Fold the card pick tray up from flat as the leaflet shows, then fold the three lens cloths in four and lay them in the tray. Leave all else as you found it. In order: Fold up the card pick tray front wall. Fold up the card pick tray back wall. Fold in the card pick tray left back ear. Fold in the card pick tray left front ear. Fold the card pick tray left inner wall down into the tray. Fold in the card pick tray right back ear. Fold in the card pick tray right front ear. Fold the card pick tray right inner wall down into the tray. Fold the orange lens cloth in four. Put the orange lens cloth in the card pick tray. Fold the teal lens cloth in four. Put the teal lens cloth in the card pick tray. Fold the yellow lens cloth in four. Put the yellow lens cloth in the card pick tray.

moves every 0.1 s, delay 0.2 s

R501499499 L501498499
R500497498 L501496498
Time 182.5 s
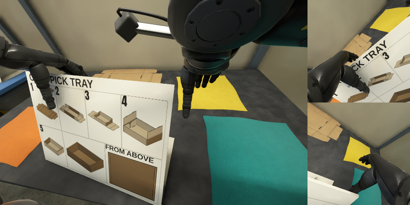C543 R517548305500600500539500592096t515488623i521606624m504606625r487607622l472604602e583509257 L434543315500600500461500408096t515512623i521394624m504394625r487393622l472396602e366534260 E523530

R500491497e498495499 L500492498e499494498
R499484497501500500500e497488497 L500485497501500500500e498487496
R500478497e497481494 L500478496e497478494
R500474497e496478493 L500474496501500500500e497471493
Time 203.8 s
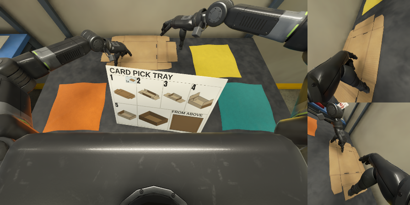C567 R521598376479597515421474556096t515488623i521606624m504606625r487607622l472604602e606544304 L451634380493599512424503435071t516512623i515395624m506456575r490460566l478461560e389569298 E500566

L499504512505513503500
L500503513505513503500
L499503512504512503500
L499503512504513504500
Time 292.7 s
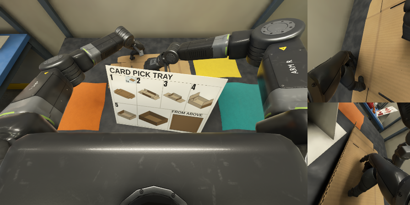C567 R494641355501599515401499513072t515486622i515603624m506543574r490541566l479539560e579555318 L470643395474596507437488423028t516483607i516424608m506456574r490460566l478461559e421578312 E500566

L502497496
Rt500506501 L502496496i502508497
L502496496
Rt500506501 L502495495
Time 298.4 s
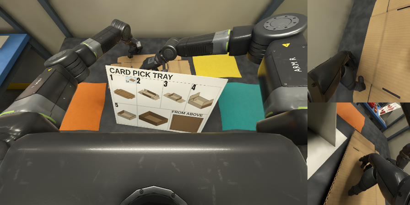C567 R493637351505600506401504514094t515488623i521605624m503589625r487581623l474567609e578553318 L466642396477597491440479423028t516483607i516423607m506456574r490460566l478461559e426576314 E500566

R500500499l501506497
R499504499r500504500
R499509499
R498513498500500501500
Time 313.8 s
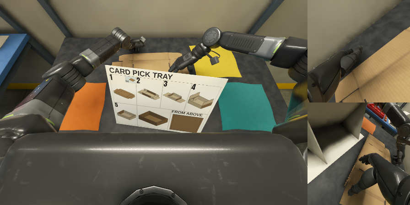C567 R536629343505599487400504492096t515488623i521606624m504606626r488607622l472604602e607556301 L470642397510599496491497400000t564405580i523420605m505416611r487421606l468431591e419584309 E500566

R500498493501499504500
R500500492
R500502492
R500503493
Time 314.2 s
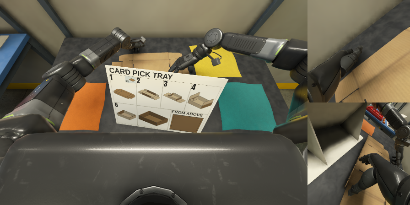C567 R536628342502599488400501492096t515488623i521606624m504606626r488607622l472604602e609556300 L470642397511599496491497400000t564405580i523420605m505416611r487421606l468431591e419584309 E500566

R500503493
R500503493e501498499
R499503493
R500503494i501500500
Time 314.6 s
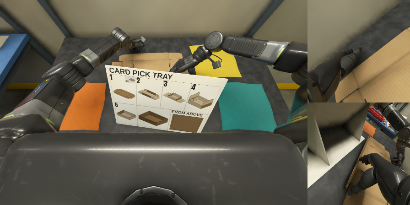C567 R536629339501599488400500491096t515488623i521606624m504606626r488607622l472604602e610557299 L470642397511599496491497400000t564405580i523420605m505416611r487421606l468431591e419584309 E500566

R500504495
R500504496
R499503497
hold
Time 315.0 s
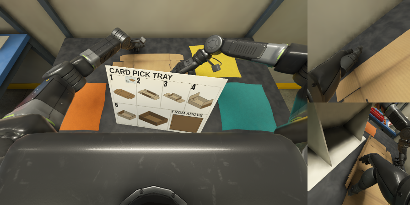C567 R536631337501599488400500491096t515488623i521606624m504606626r488607622l472604602e611557298 L470643397510599496491497400000t564405580i523420605m505416611r487421606l468431591e419584309 E500566

hold
hold
R500492500
R500485501
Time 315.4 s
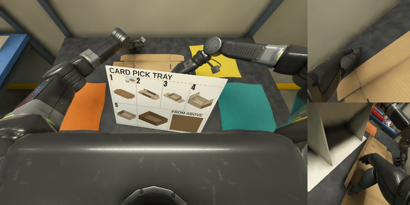C567 R536632337501599488400500491096t515488623i521606624m504606626r488607622l472604602e611558298 L470643397511599496491497400000t564405580i523420605m505416611r487421606l468431591e419584309 E500566

R499482500
R499484497
R500486495
R500487495
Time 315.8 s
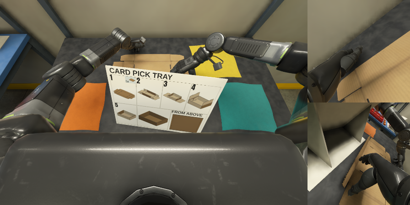C567 R536628337501599488400500491096t515488623i522606624m504606626r488607622l472604602e611556298 L470643397511599496491497400000t564405580i523420605m505416611r487421606l468431591e419584309 E500566

R499491496
hold
hold
hold
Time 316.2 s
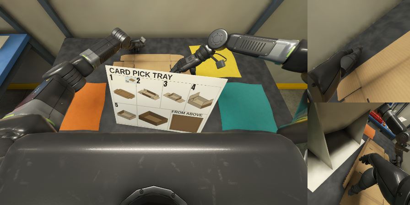C567 R536624336501599488400500491096t515488623i522606624m504606626r488607622l472604602e613554297 L470643397510599496491497400000t564405580i523420605m505416611r487421606l468431591e419584309 E500566

R501500497496500500500
R502501495491500500500
R503501493487500499500
R502501494487500499500e492503507
R501503496492500499500e494500506
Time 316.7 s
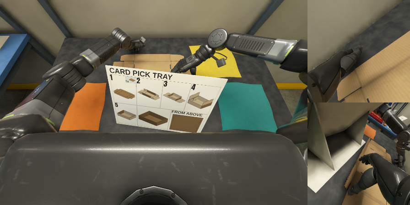C567 R536624335501598481400499491096t515488623i522606624m504606626r488607622l472604602e612555297 L470643397510599496491497400000t564405580i523420605m505416611r487421606l468431591e419584309 E500566

R501505498
R500506499
R500505498
R499504496
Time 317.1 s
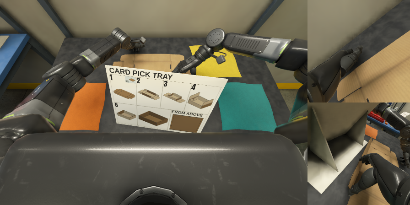C567 R537626333502596471400500491096t515488623i522606624m504606626r488607622l472604602e610555299 L470642397510599495491496400000t564405580i523420605m505416611r487421606l468431591e419584309 E500566

R499503495
R499503494i499500500
R500504493
R500504493
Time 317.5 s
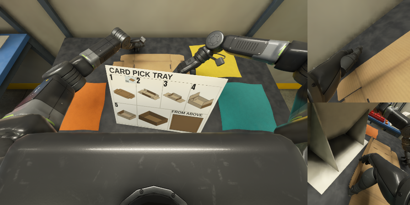C567 R537627332502596471400500491096t515488623i522606624m504606626r488607622l472604602e610556299 L470642397510599496491497400000t564405580i523420605m505416611r487421606l468431591e419584309 E500566

R500504493i499499500
R499504494
R499505494
R499505495
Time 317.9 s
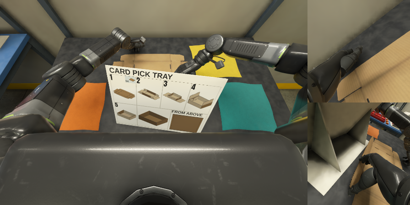C567 R537629330502596471400499491096t515488623i521606624m504606626r488607622l472604602e611557298 L470642397510599496491497400000t564405580i523420605m505416611r487421606l468431591e419584309 E500566

R500505495
R500505495i499498500
R500505495i498497501
R499504497i498495502
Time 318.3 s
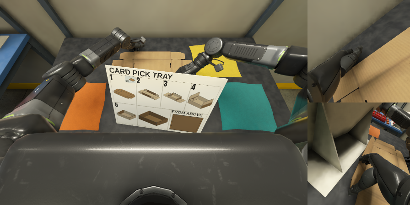C567 R537631328502596471400499491096t515488623i522606624m504606626r488607622l472604602e611558297 L470642397510599496491497400000t564405580i523420605m505416611r487421606l468431591e419584309 E500566

Ri498493502
Ri499493502
R500499499
Ri501496501
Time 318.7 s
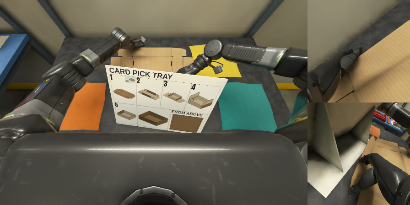C567 R537632327502596471400499491096t515488623i520602625m504606626r488607622l472604602e612558297 L470642397511599496491497400000t564405580i523420605m505416611r487421606l468431591e419584309 E500566

Ri501496501
hold
R500499499
R501499499
